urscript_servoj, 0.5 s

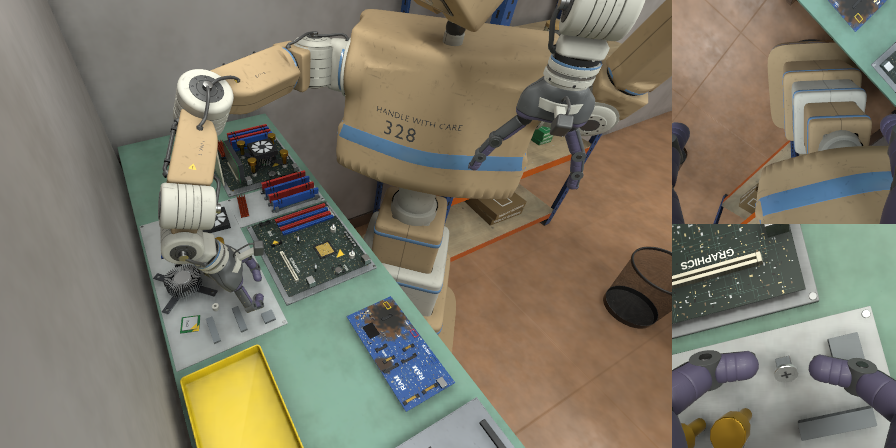R joints 98 27 -122 60 -71 47 95, 415 -269 36, -31 35 -88, 87 49 -11, 30, tips 0 -24 130, 0 23 130. L joints 161 17 -111 108 -69 63 -89, 279 153 352, 0 0 -100, 0 -100 0, 126, tips 0 75 146, 0 -74 147. Torso joints 457. Base. Camera 837 1 719, -68 -18 -71, -29 96 3
servoj([1.7068, 0.4711, -2.1287, 1.0426, -1.2404, 0.8156, 1.6556]) # right
rq_move(194) # right
set_thumb([0.000, -0.024, 0.130]) # right
set_index([0.000, 0.023, 0.130]) # right
servoj([2.8146, 0.2955, -1.9433, 1.8934, -1.2060, 1.0926, -1.5605]) # left
rq_move(0) # left
set_thumb([0.000, 0.075, 0.146]) # left
set_index([0.000, -0.074, 0.147]) # left
set_torso([0.457])
set_base([0.000, 0.000, 0.0000])

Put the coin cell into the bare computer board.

servoj([1.6752, 0.4087, -2.2220, 0.8925, -1.2375, 0.9449, 1.6097]) # right
set_base([0.000, 0.000, 0.0002])
